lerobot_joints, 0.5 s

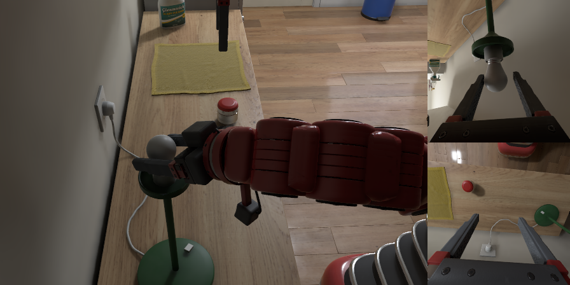R joints 50 35 -32 5 15 -39 20, 654 -169 370, 0 0 -100, 0 100 0, 80. L joints 43 16 -21 19 23 -32 -52, 770 169 362, 64 -58 -50, 68 73 2, 58. Torso joints 803. Camera 710 606 785, -4 -73 -68, -100 5 0
{"right_j1.pos": 50.4, "right_j2.pos": 35.0, "right_j3.pos": -32.0, "right_j4.pos": 5.0, "right_j5.pos": 15.1, "right_j6.pos": -38.6, "right_j7.pos": 19.5, "right_grip.pos": 100, "left_j1.pos": 43.2, "left_j2.pos": 16.1, "left_j3.pos": -20.7, "left_j4.pos": 18.9, "left_j5.pos": 23.4, "left_j6.pos": -32.0, "left_j7.pos": -51.6, "left_grip.pos": 73, "t1.pos": 803.3}

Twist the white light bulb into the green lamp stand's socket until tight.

{"right_j1.pos": 49.9, "right_j2.pos": 35.1, "right_j3.pos": -31.7, "right_j4.pos": 4.9, "right_j5.pos": 15.4, "right_j6.pos": -38.6, "right_j7.pos": 19.6, "right_grip.pos": 100, "left_j1.pos": 12.0, "left_j2.pos": 11.6, "left_j3.pos": -21.4, "left_j4.pos": 26.9, "left_j5.pos": -30.6, "left_j6.pos": -26.8, "left_j7.pos": -19.0, "left_grip.pos": 73, "t1.pos": 799.5}
